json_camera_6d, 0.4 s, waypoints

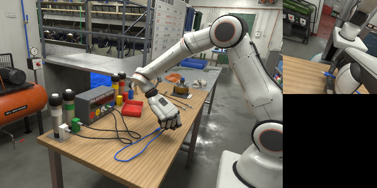R 136 173 951, 8 85 52, 73 30 -61, 0, tips 24 52 154, 26 80 156, 9 64 88, -14 61 79, -31 60 72. Base. Camera 531, 8 -93 -35
{"arm": {"position": [0.136, 0.173, 0.951], "rotation": [0.678, -0.428, 0.598, 0.730, 0.302, -0.613], "gripper": 0.000, "thumb": [0.024, 0.052, 0.154], "index": [0.026, 0.080, 0.156], "middle": [0.009, 0.064, 0.088], "ring": [-0.014, 0.061, 0.079], "little": [-0.031, 0.060, 0.072]}, "base": [0.000, 0.000, 0.000]}

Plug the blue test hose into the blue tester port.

{"arm": {"position": [0.087, 0.118, 0.977], "rotation": [0.387, -0.484, 0.785, 0.916, 0.299, -0.268], "gripper": 0.000, "thumb": [0.026, 0.064, 0.148], "index": [0.028, 0.068, 0.150], "middle": [0.009, 0.063, 0.089], "ring": [-0.015, 0.061, 0.079], "little": [-0.031, 0.059, 0.073]}, "base": [0.000, 0.000, 0.000]}
